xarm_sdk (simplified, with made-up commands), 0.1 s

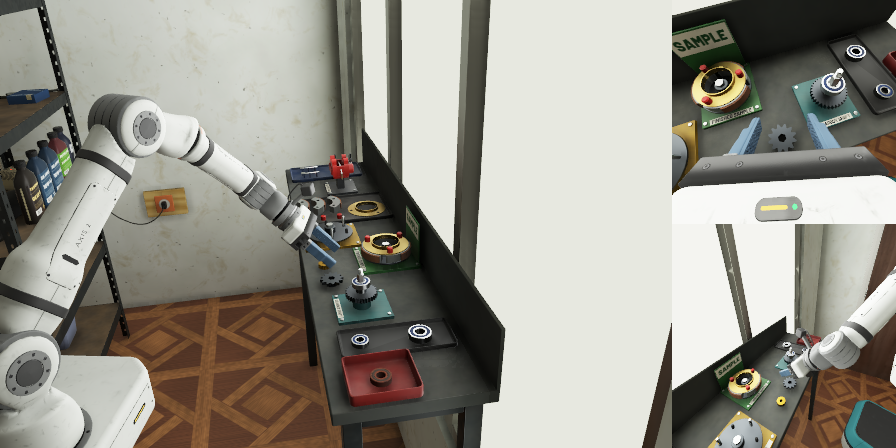R 476 527 87, 71 -2 -70, -2 -100 0, 66. Camera 635 -608 700, -11 90 -43, 99 10 -5
arm.set_servo_cartesian([475.6, 526.9, 87.1, 179.7, -45.2, -0.8])
arm.set_gripper_position(509)

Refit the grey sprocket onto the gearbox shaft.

arm.set_servo_cartesian([469.5, 535.3, 62.7, 179.8, -45.2, -0.8])
